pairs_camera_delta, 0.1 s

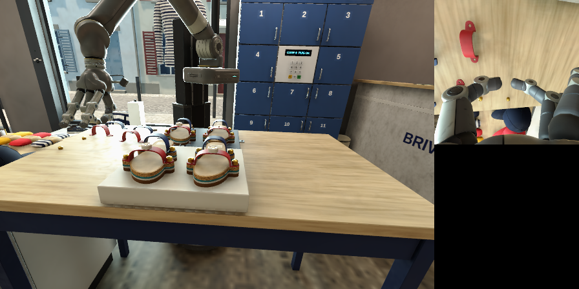R -402 -76 690, -3 97 23, -5 23 -97, 16, tips 0 -21 158, 30 125 157, 0 18 161, -30 122 159. Base. Camera 284, 3 -93 -36

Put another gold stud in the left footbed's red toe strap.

position x=-52 y=+6 z=-6 rotation rx=-0.3 ry=+0.0 rz=+0.3 grip=+1 thumb thumb_x=+0 thumb_y=+0 thumb_z=+0 middle middle_x=+0 middle_y=+0 middle_z=+0 ring ring_x=+0 ring_y=+3 ring_z=-2 | base forward=+0 left=+0 turn_left=+0.0
